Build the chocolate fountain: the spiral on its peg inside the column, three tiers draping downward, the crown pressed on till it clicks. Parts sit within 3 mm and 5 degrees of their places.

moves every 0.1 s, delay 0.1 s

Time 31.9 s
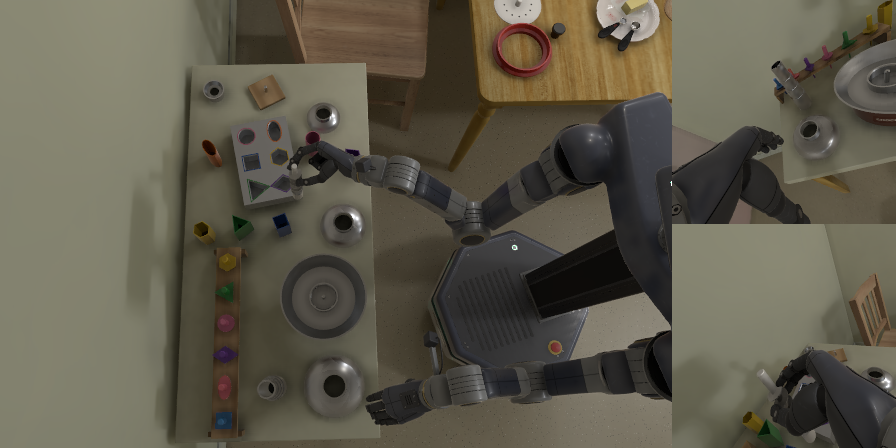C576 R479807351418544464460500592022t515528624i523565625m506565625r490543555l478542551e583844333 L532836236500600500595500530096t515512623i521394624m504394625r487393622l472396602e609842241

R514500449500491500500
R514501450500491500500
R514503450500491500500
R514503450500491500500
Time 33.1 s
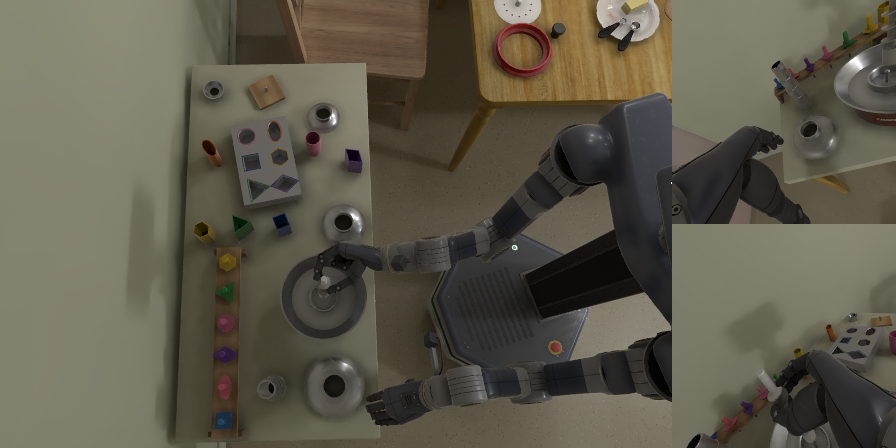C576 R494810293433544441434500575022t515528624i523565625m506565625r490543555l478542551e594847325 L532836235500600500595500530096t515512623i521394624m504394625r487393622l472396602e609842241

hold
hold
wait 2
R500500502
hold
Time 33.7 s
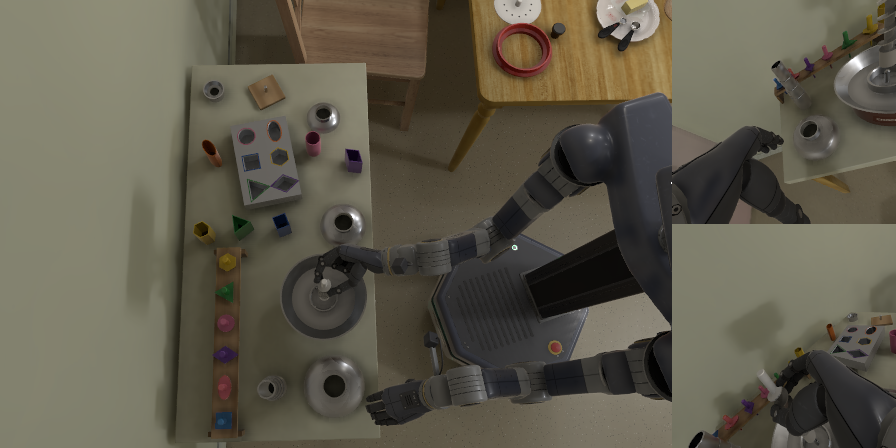C576 R494811293433544441434500575022t515528624i523565625m506565625r490543555l478542551e594847325 L532836235500600500595500530096t515512623i521394624m504394625r487393622l472396602e609842241

hold
hold
R500504499500500499500
R498509499501500498500
R498511499
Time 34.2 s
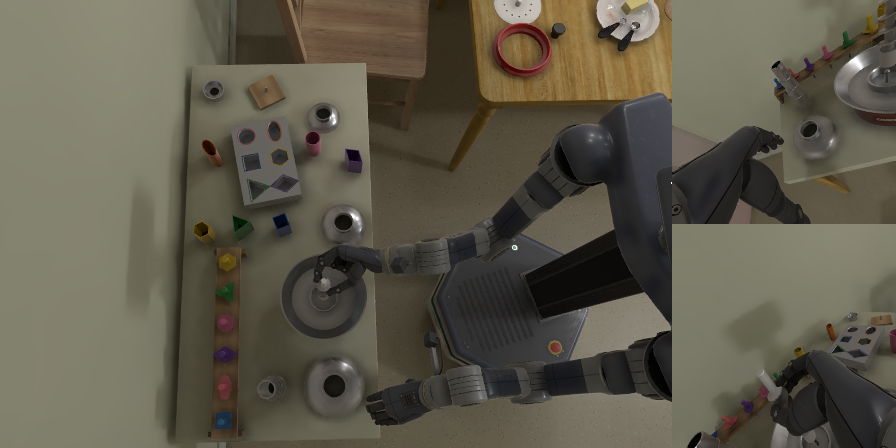C576 R493812293433545441434500575022t515528624i523565625m506565625r490543555l478542551e594847325 L532836235500600500595500530096t515512623i521394624m504394625r487393622l472396602e609842241

R500510500
R501511500
R501511500
R501511500
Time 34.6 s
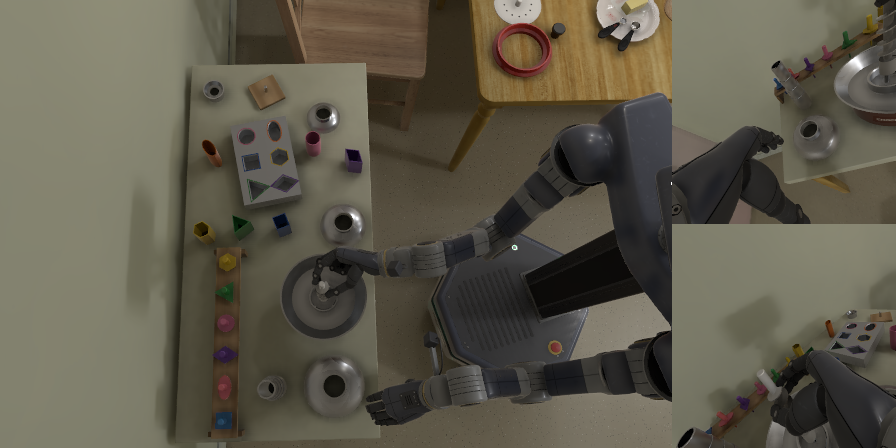C576 R493817293434546441434500575022t515528624i523565625m506565625r490543555l478542551e596849327 L532836235500600500595500530096t515512623i521394624m504394625r487393622l472396602e609842241

R501512501
R501511501
R501510500
R501506500
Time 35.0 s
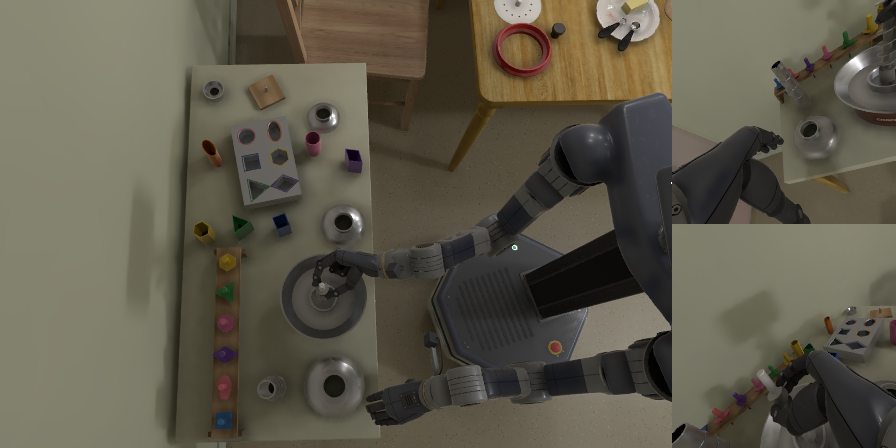C576 R492822293434546441434500575022t515528624i523565625m506565625r490543555l478542551e598850329 L532836235500600500595500530096t515512623i521394624m504394625r487393622l472396602e609842241

hold
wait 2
R501500500
Li501500500r500508501l500501501
Li502500500m501500500r500538496l502520507
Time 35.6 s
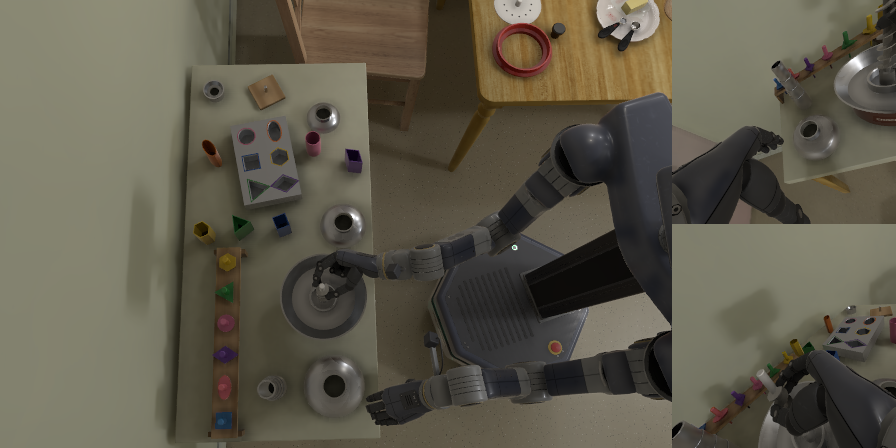C576 R493824293434546441434500575022t515527624i523565625m506565625r490543555l478542551e599851330 L532836235500600500595500530096t515512623i521394624m504394625r487393622l472396602e609842241

Lm502500500r502562471l505552498
Lr503551451l507561471
Li501500500r503524453l505539452
Lr501504474l502512465
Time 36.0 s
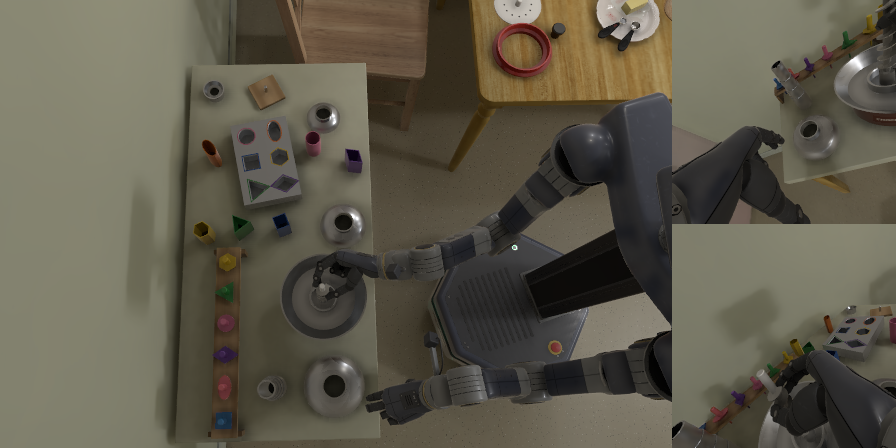C576 R493824292434546441434500575022t515527624i523565625m506565625r490543555l478542551e599851330 L532836235500600500595500530096t515512623i523394624m506394625r489456592l477450598e609842241

Ll500499484
Ll501500497
Rt501513497i499494499m500494498 L497499500t500492501i500508501m500508500l500499497
R500499501t499500500i500499500m500499500 L489500498t500488501m500512500
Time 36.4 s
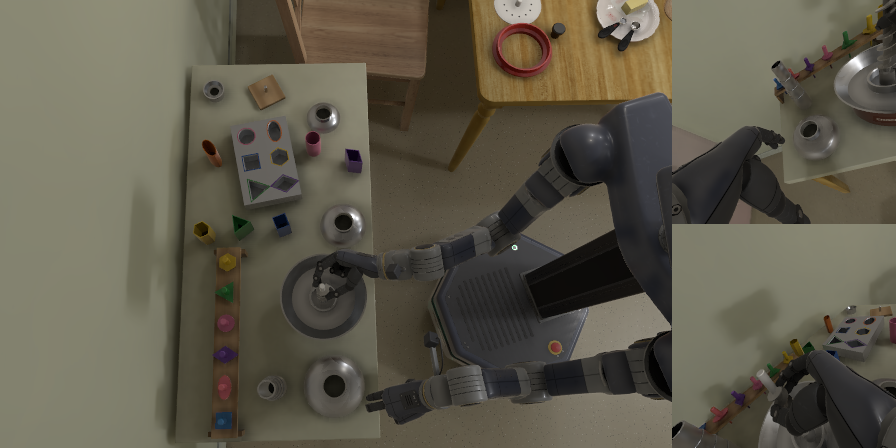C576 R493824292434546441434500575022t515527624i523565625m506565625r490543555l478542551e599851330 L532836235500600500595500530096t515512623i524395624m506394625r490460567l479462562e609842241

R500498501t500499500i500501500m500501500 L481500495502498502500t500493501i500506501
R500498500t500498500i500503500m500503500 L476500493506496505500t500496500i500505500
R504497503t500497500i500504500m500504500 L476500492509493507500t500494501m500502500r500500499
R511495510t500493500i500508500m500508500r500499502l500499501 L479501493510492508500t500498500i500501500
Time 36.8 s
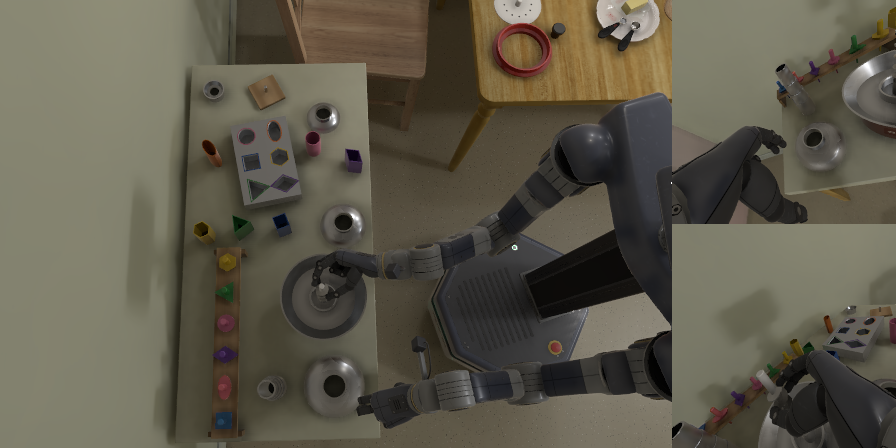C576 R492824293434546441434501575027t515525625i523567625m506567625r490543555l478542551e599850330 L524836234497600504594502533082t515502624i524404626m506405625r490460566l478461560e606840240

R518495520501502500500t500486500i500515500m500515500r500496504l501497503 L482500494511491509500t500495500i500501500m500503500
R524497530501504498500t500480500i500521500m500521500r500499505l500499504 L483500494511491510500t500502500i500500499m501500500
R525503538502506497500t500478500i500521500m500522500r500499503l500499503 L483500494511491510500t500502500i500501500
R522511543503508496500i500514500r500501504l501499505 L483501494511491509500i500499500
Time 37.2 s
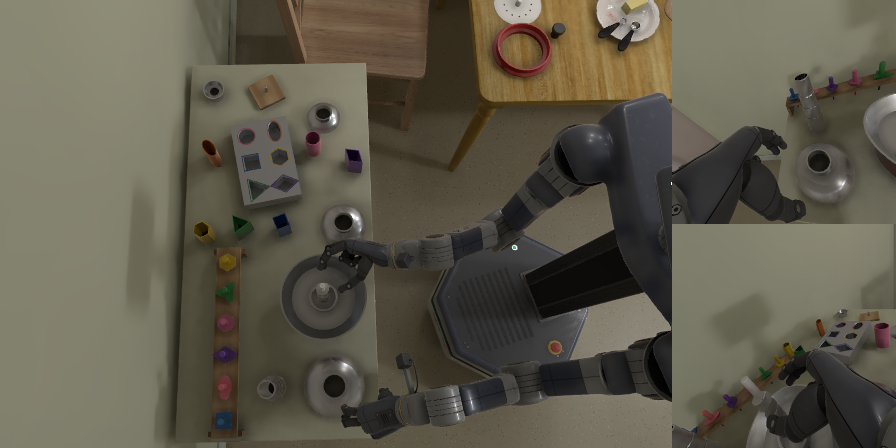C576 R499822301432547444436501577058t515511625i523583626m506583626r490541559l478540554e603853333 L514837231482596519589507546075t515498625i524407625m506408625r490460566l478461560e605840241

R518518545503509495500r500500504 L482501495511491509500m500499500
R515522544503509495500l501500504 L482502495511491509500
R514524544504509495500r500500502 L483502494511491510500
R513524544504509495500l500500501 L483501494511490510500
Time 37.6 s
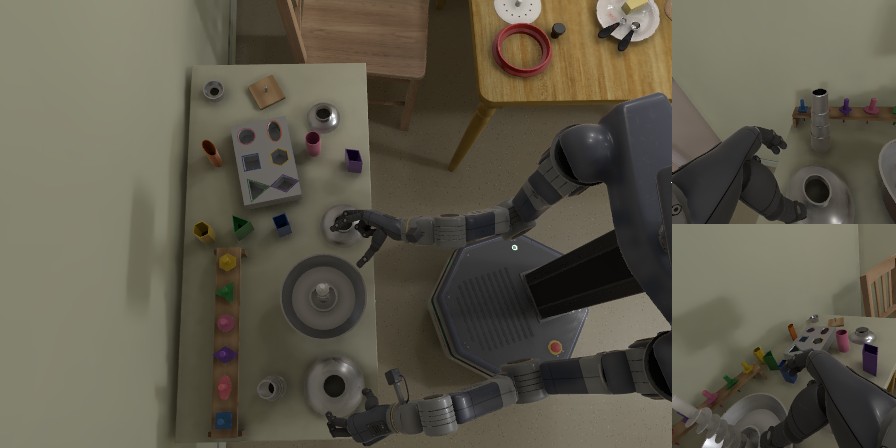C576 R507830321429554455446501584087t515496625i524597626m506597626r490541564l479539559e613855342 L505837229466588532580509559079t515500625i524406625m507406625r490460566l478461560e606840242

R513523542503509496500r500499501 L483501495511490509500
R512521539502508496500r500499501 L482501496511491509500
R510517532502505497500 L482502496511491510500
R507512522 L482502497511491510500
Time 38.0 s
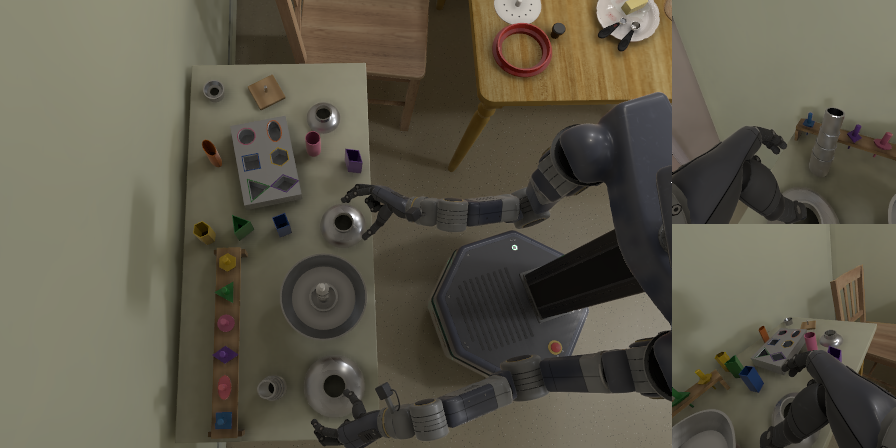C576 R513840340428561467458500591087t515495625i524598626m506597626r490540566l479539560e623856349 L496838227449576540569508572079t515500625i524406625m507406625r490460566l478461560e606841244

R504507513500501500500 L482503498511491509500
R502502505500501500500 L482502499511491509500
L482503500510491509500
R501499499 L481503502509492508500
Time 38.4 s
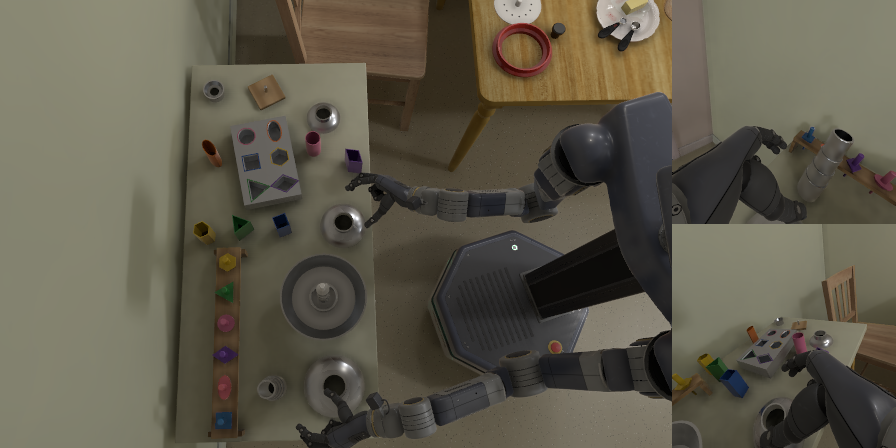C576 R514844347428562469460500592087t515495625i524598626m506597626r490540566l479539560e627856351 L487838226434560544558504581079t515500625i524406625m507406625r490460566l478461560e606840246

L482503505507495505500
L485502505
L490501505501499501500
hold
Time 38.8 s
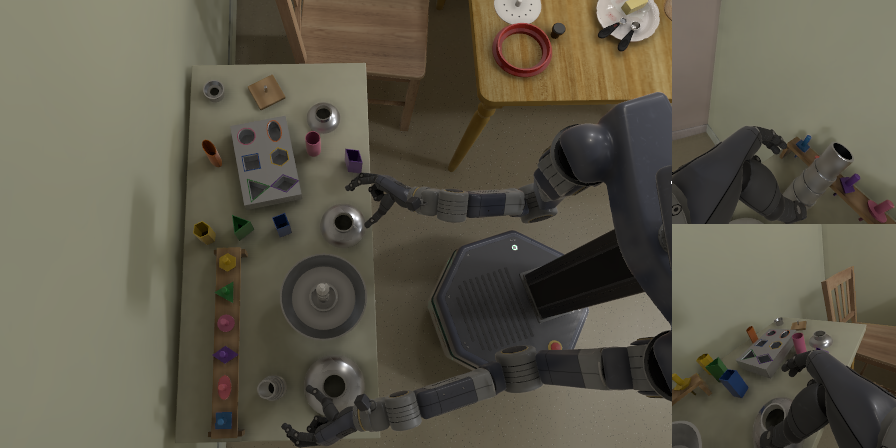C576 R514844347428562469460500592087t515495625i524598626m506597626r490540566l479539560e627856351 L478840227426550544551500586079t515500625i524406625m507406625r490460566l478461560e602838249

hold
hold
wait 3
R501500499
L502499499
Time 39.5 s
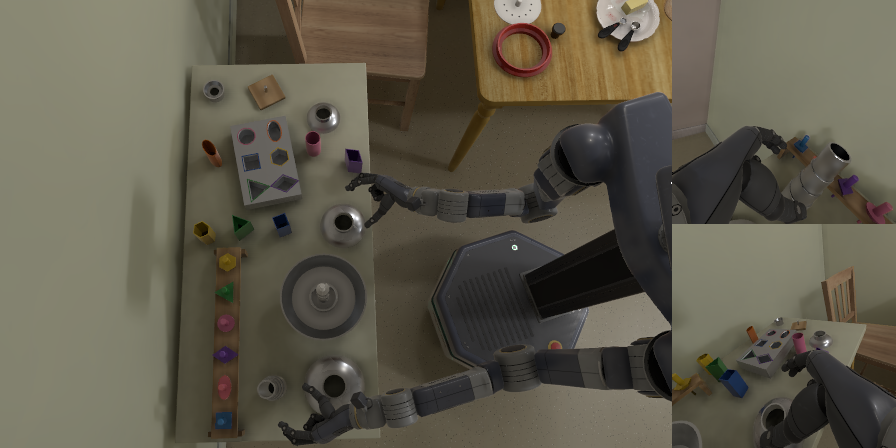C576 R514844347428562469460500592087t515495625i524598626m506597626r490540566l479539560e627856351 L477840228425550544551500586079t515500625i524406625m507406625r490460566l478461560e602837249

hold
hold
hold
L495501504t500497500i500505500m500505500
L489502507
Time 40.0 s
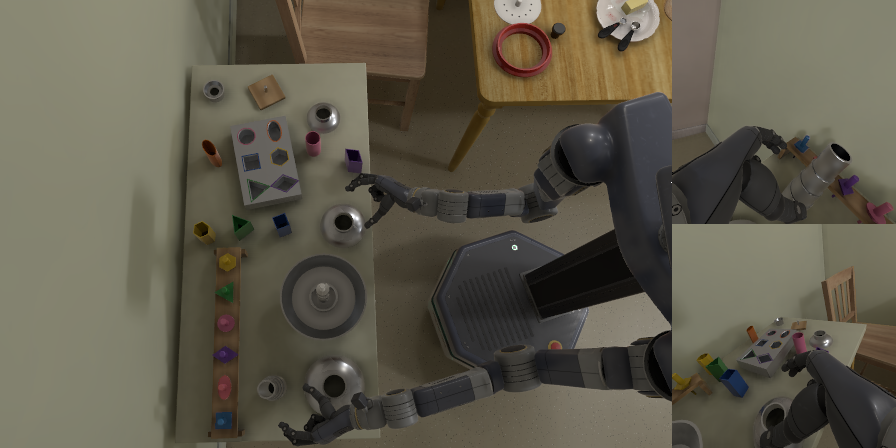C576 R514844346428562469460500592087t515495625i524598626m506597626r490540566l479539560e627856351 L477840228425550544551500586079t515500625i524406625m507406625r490460566l478461560e602837249

L485503510t500497500i500505500m500505500
L483503511499500500500t500497500i500505500m500505500
L484503511t500497500i500505500m500505500
L486503510t500497500i500505500m500505500
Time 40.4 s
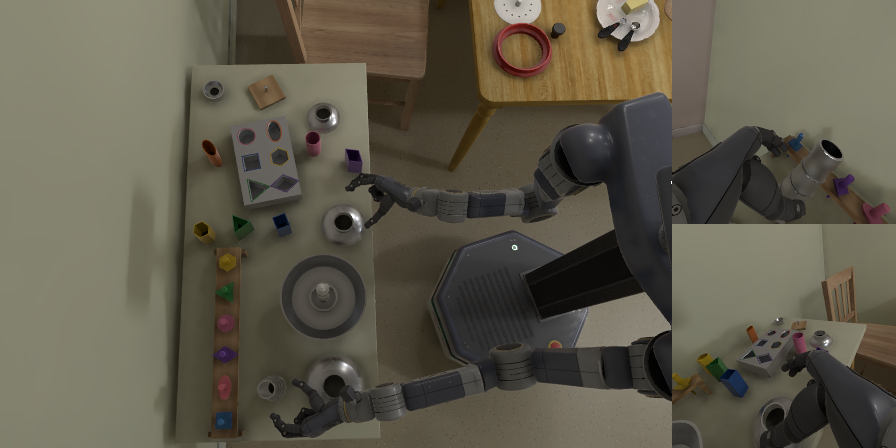C576 R514844346428562469460500592087t515495625i524598626m506597626r490540566l479539560e627856351 L471841232425550544551500586069t515496625i523413625m507412625r490460566l478461560e597833250

L487502508t500497500i500505500m500505500
L488502507t500497500i500505500m500505500
L490501506t500497500i500505500m500505500
L492501505t500496500i500505500m500505500
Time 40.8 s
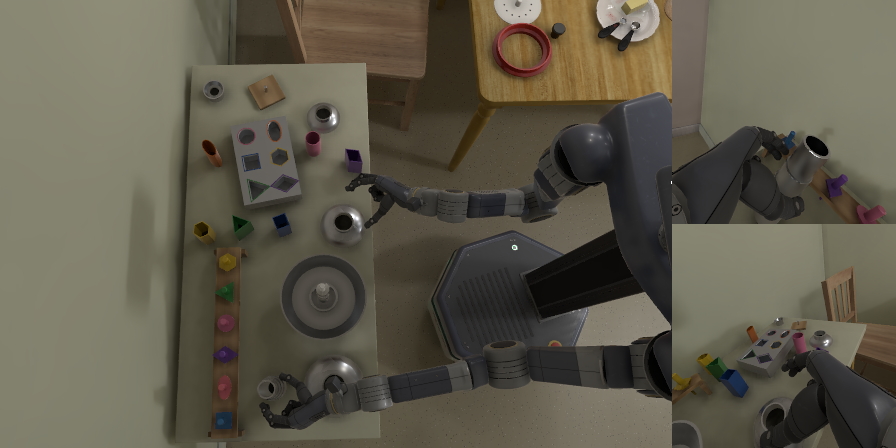C576 R514844346428562469460500592087t515495625i524598626m506597626r490540566l479539560e627856351 L464843235425550544551500586059t515493625i523419625m507419625r490460566l478461560e592827251

L496500503i500505500m500505500
Lt500496500i500505500m500505500
Lt500496500i500505500m500505500
Lt500496500i500505500m500505500
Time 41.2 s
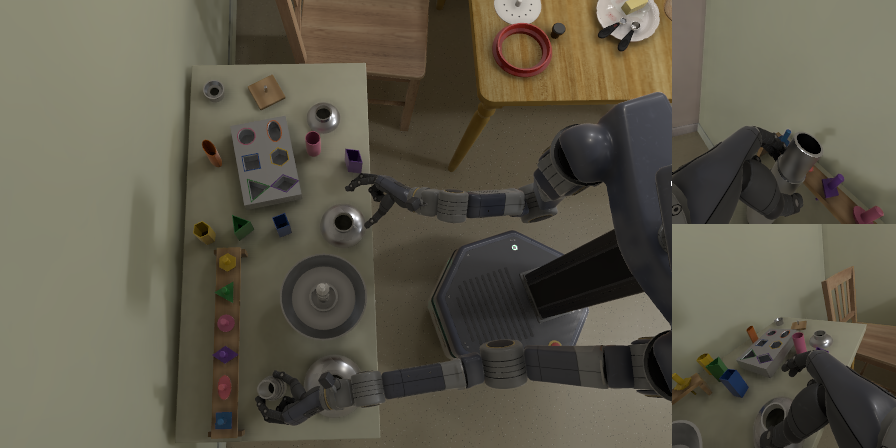C576 R514844346428562469460500592087t515495625i524598626m506597626r490540566l479539560e627856351 L461843237425550544551501586048t515489625i523426625m506425625r490460566l478461560e590824251

Lt500495500i500505500m500505500
Lt500495500i500501500m500500499
Lt500488498i500505499m500505498l501500499
Lt501477495i499510497m499511496r500500497l501500497
Lt502468491i498516495m499516494
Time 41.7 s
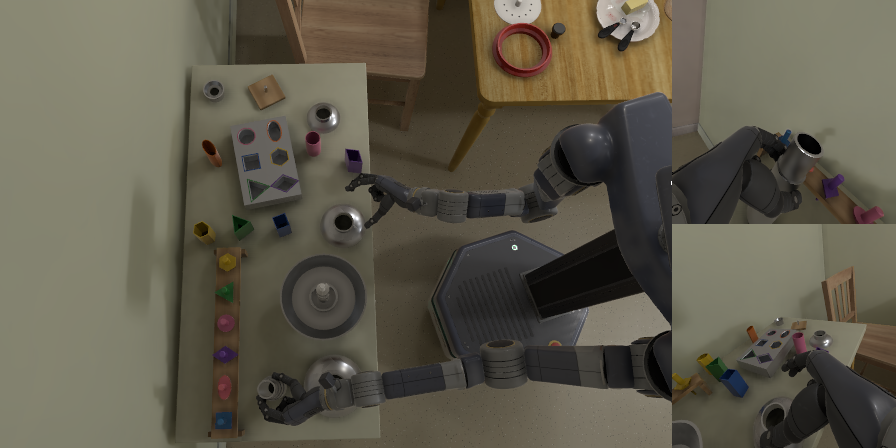C576 R514844346428562469460500592087t515495625i524598626m506597626r490540566l479539560e627856351 L461843237425550544551500586041t515485625i524429626m507428625r490460566l479461559e590825251

Lr500500497l501500497
Lt503468491i498517495m499518494r500500497l501500498
Li498516496l500500498
Lr500500497l500500498
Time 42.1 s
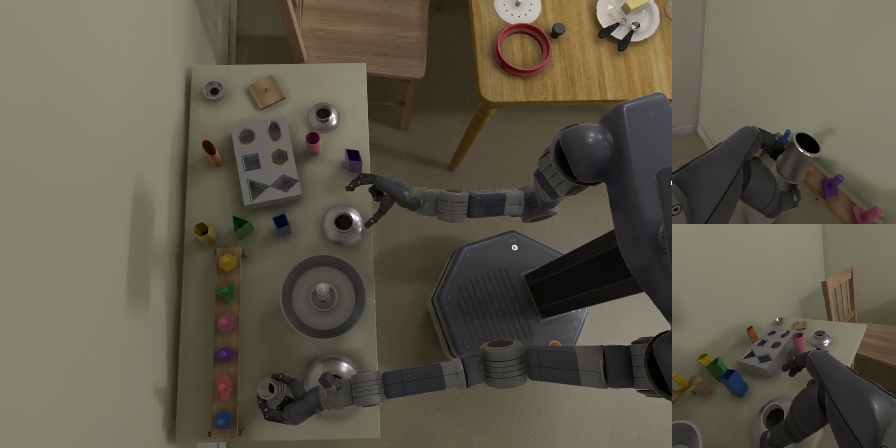C576 R514844346428562469460500592087t515495625i524598626m506597626r490540566l479539560e627856351 L461843237425550544551501586038t515483624i524431625m506429625r490460562l479461556e590825251

hold
L502495500t502468491r500499497l500499498
L502487500501500500500
L502475501
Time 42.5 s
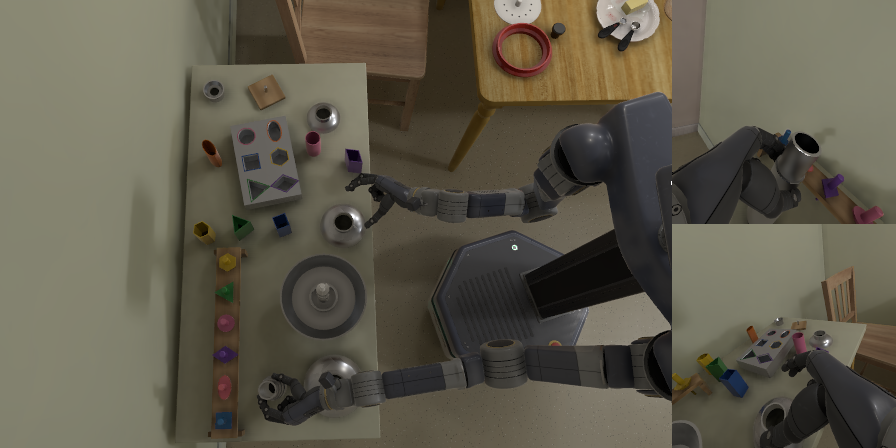C576 R514844346428562469460500592087t515495625i524598626m506597626r490540566l479539560e627856351 L462843237426551543551500586038t515483624i523431625m505429625r491460559l479460553e591825251

L503463504t504468491r499499499l500499498
L507456508500502501500
L509452512500504500500
L511450516500505500500t505468491r500498499l500499500
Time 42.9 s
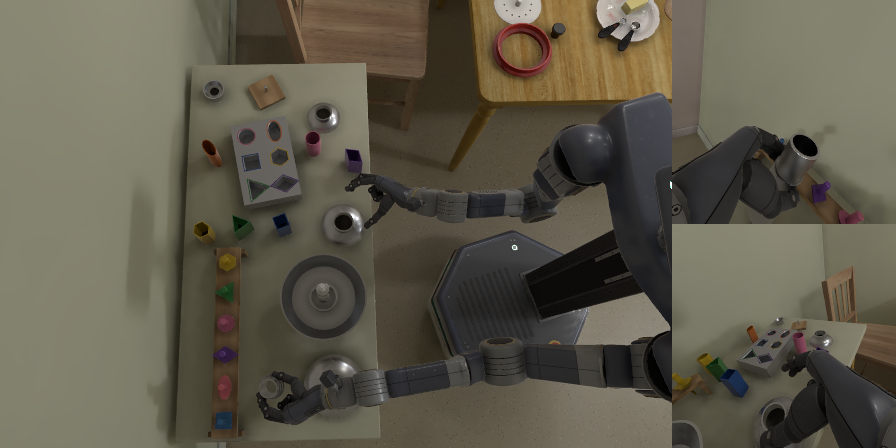C576 R514844346428562469460500592087t515495625i524598626m506597626r490540566l479539560e627856351 L463830239426550545552500586038t513483624i523431625m505429625r490459557l478459551e590824253

L513452520500507500500
L515455523500508500500
L516455525500508501500
L517456526501508500500
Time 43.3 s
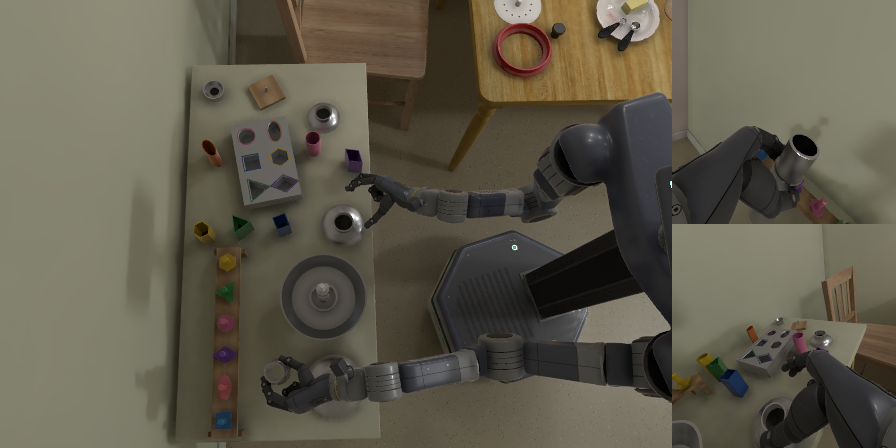C576 R514844346428562469460500592087t515495625i524598626m506597626r490540566l479539560e627856351 L468810248431551552560500580038t513483624i523431625m505429625r490457556l478458551e588821256

L517457527501508500500
L517457526500507501500
L517458526500507500500
L517458527500508500500
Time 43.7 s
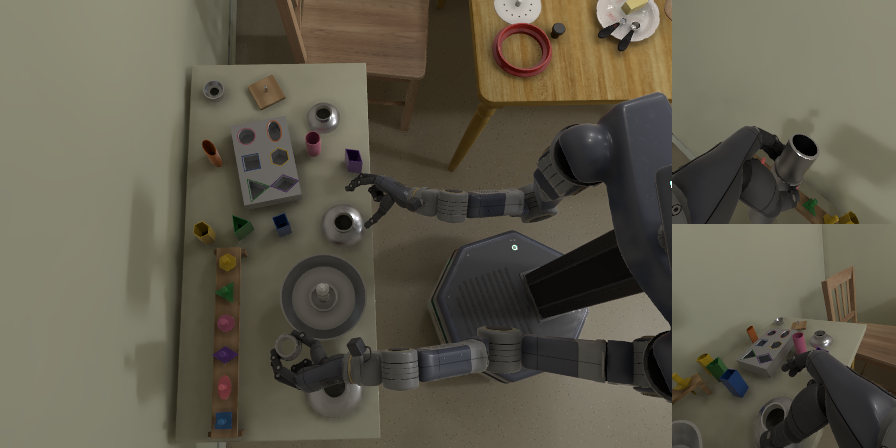C576 R514844346428562469460500592087t515495625i524598626m506597626r490540566l479539560e627856351 L475792260437550559568500573038t513483624i523431625m505429625r490457556l478458551e586816259

L518460529500508500500t506468491
L520466531500508500500
L521473533500507500500
L520482532500506500500
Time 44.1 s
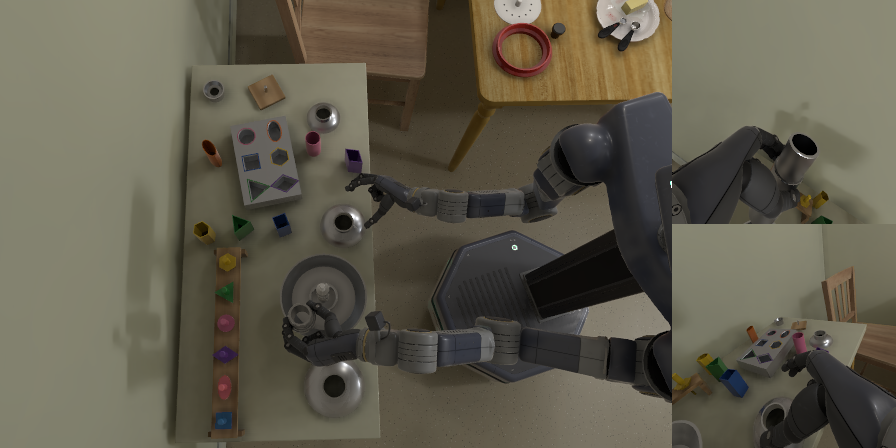C576 R514844346428562469460500592087t515495625i524598626m506597626r490540566l479539560e627856351 L483775274445550566577500564038t514483624i523431625m505429625r490457556l478458551e583809263

L519491528500505500500
L516498523
L512502517501502500500
L508502509
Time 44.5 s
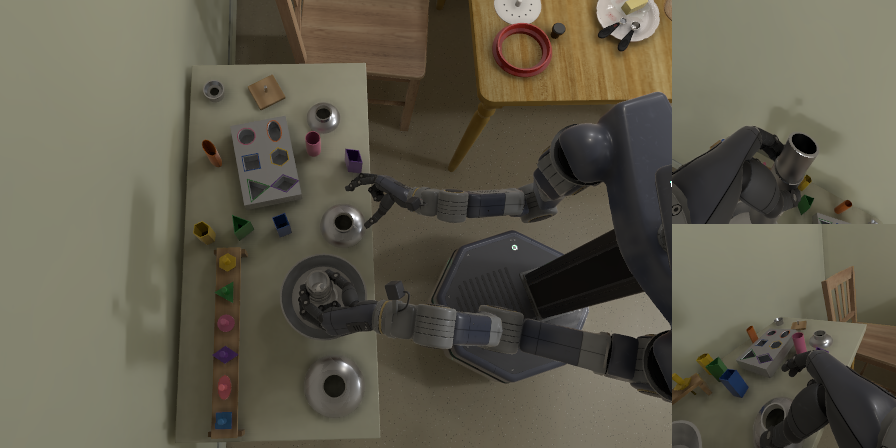C576 R514844347428562469460500592087t515495625i524598626m506597626r490540566l479539560e627856351 L490771287449551570581500559038t515483624i523431625m505429625r490457556l478458551e585809269

L504500503
hold
hold
hold
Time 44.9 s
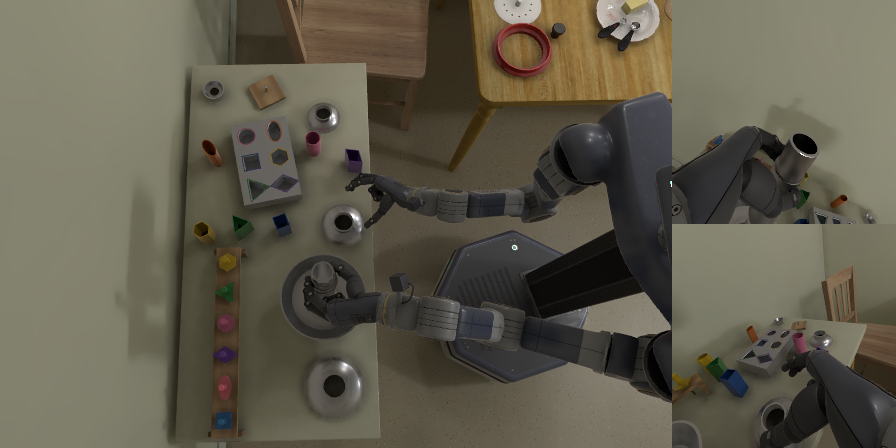C576 R514844346428562469460500592087t515495625i524598626m506597626r490540566l479539560e627856351 L492772290450550571581499558038t515483624i523431625m505429625r490457556l478458551e586810270

hold
hold
L503497498
hold
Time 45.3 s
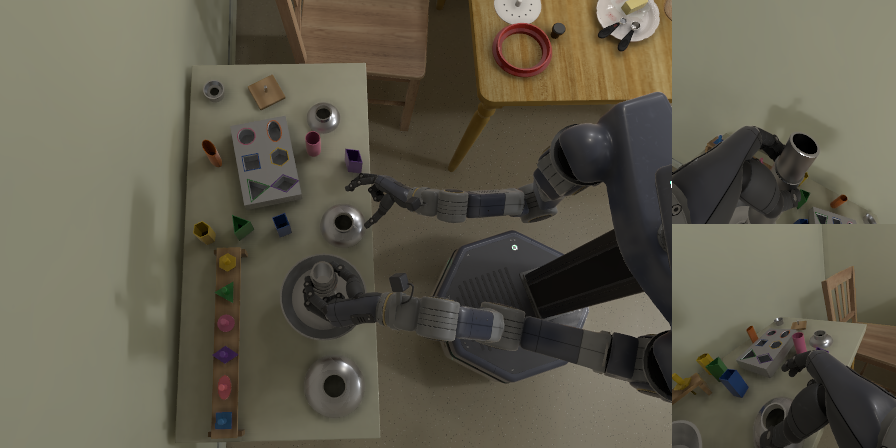C576 R514844346428562469460500592087t515495625i524598626m506597626r490540566l479539560e627856351 L492772290450550571582499558038t515483624i523431625m505429625r490457556l478458551e586810270

hold
Lt503468491
hold
L502499500
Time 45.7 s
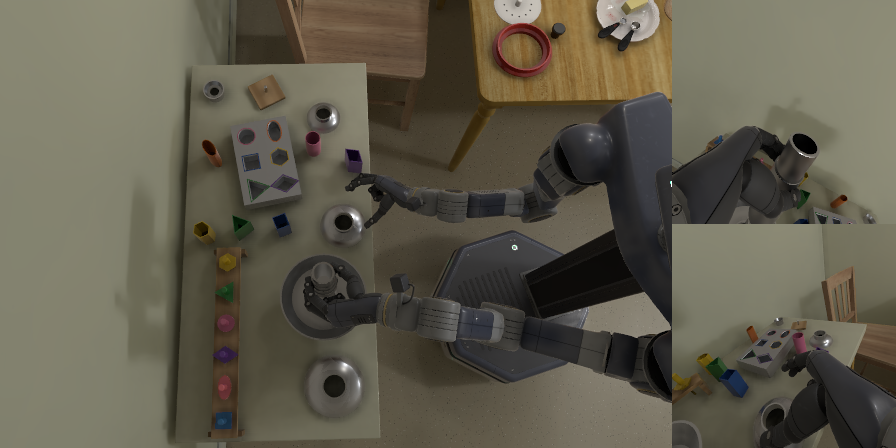C576 R514844346428562469460500592087t515495625i524598626m506597626r490540566l479539560e627856351 L492772290450550571581499558038t515483624i523431625m505429625r490457556l478458551e586810270

L501505501498500500500
L499514503496500500500
L499525503496500499500
L501532501
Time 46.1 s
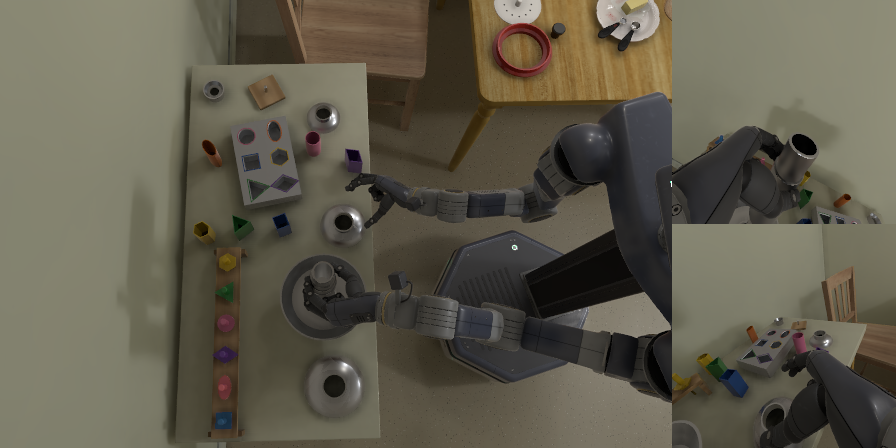C576 R514844346428562469460500592087t515495625i524598626m506597626r490540566l479539560e627856351 L491776291450552569581501558038t514483624i523431625m505429625r490457556l478458551e587812270

L502537500499500500500
L502538499
L502539499
L502538499
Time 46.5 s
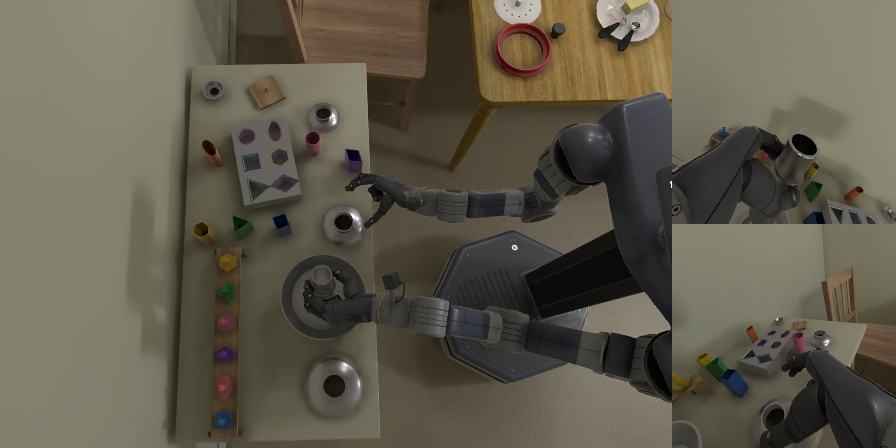C576 R514844346428563469460500592087t515495625i524598626m506597626r490540566l479539560e627856351 L491793291451555568581502558038t514483624i523431625m505429625r490457556l478458551e593823269

L502539499
L502538499
L502535499
L502531499
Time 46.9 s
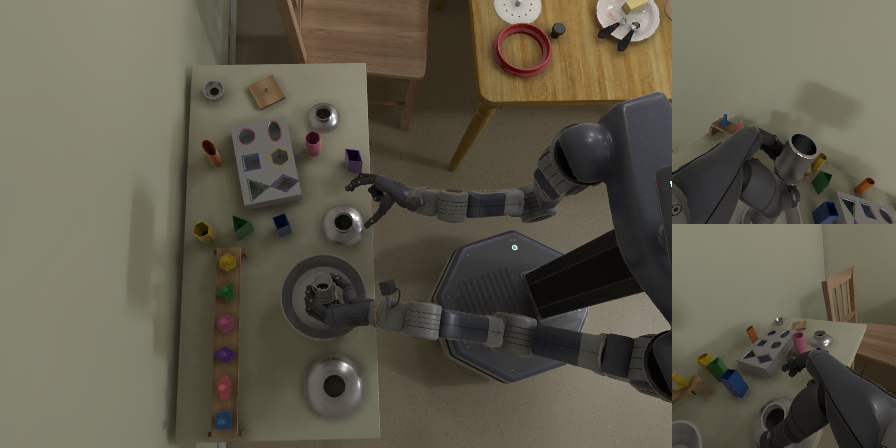C576 R514844346428562469460500592087t515495625i524598626m506597626r490540566l479539560e627856351 L491811291451554568582502558038t514483624i523431625m505429625r490457556l478458551e600833267

L502524499
L502517499
L502511499
L502509499
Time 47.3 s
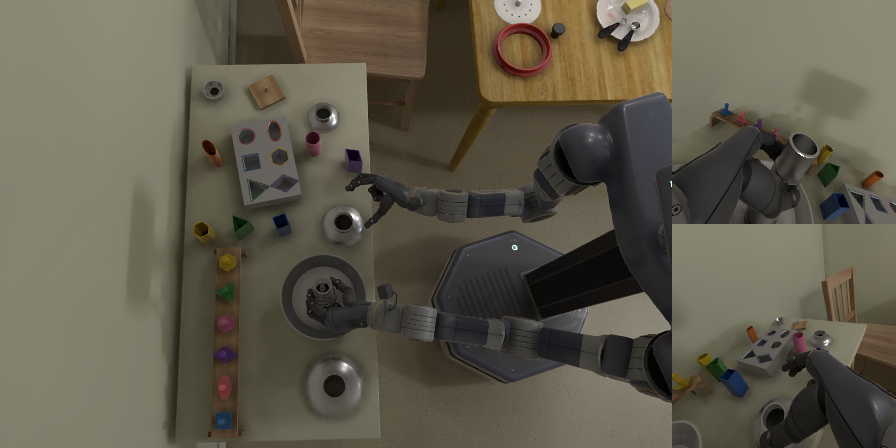C576 R514844346428562469460500592087t515495625i524598626m506597626r490540566l479539560e627856351 L491823291451554568581502558038t514483624i523431625m505429625r490457556l478458551e605838265

L501504499
hold
hold
Lt502476495i499512497m501513496
